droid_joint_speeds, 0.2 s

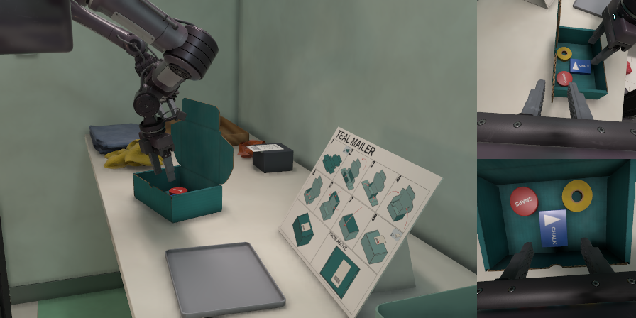R joints 53 23 -96 95 -63 -47 151, 379 -30 102, 22 1 -97, 2 -100 -1, 67. L joints 74 54 -105 86 -34 33 39, 493 146 220, -2 -75 -66, -100 1 2, 32. Torso joints 924. Base. Camera -248 -1268 535, 56 78 -27, 82 -58 1

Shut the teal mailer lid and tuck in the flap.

[0.18, 1.15, -0.20, 0.92, 0.77, 0.14, -1.12, 0.42, -0.19, -0.35, 0.14, 0.01, 0.13, -0.31, 0.21, 0.86, 0.001, 0.000, 0.000, 0.00]
